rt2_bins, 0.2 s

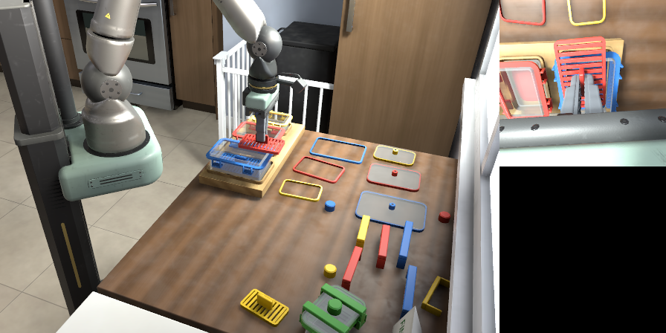R 363 -180 130, -1 -1 -100, -66 -75 1, 5. Base. Camera -36 -1087 686, 31 78 -55, 93 -37 1

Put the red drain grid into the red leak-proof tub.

0 144 173 124 129 128 123 255 128 128 128
